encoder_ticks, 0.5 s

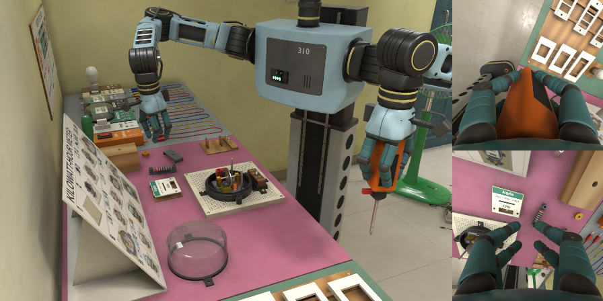R joints 114 56 -117 108 -75 84 -29, 439 -246 156, -9 0 -100, -23 -97 2, 21, tips 18 -18 131, 19 19 131, -19 18 131, -19 -18 131. L joints 101 77 -82 102 -84 107 22, 432 393 258, 0 0 -100, 100 -9 0, 19, tips 19 17 130, 19 -18 130, -19 -17 130, -19 17 130. Torso joints 675. Base. Camera 1070 581 612, -67 -59 -45, -66 75 -1
3349,2691,721,3279,1190,2999,1714,21,18,-18,131,19,19,131,-19,18,131,-19,-18,131,3195,2923,1118,3213,1097,3271,2295,19,19,17,130,19,-18,130,-19,-17,130,-19,17,130,675,0,0,2048

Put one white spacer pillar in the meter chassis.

3341,2680,691,3151,1189,2952,2098,21,18,-18,131,19,19,131,-19,18,131,-19,-18,131,3197,2922,1119,3213,1097,3273,2296,5,17,-10,116,21,25,98,-17,25,99,-17,-26,98,675,0,0,2048
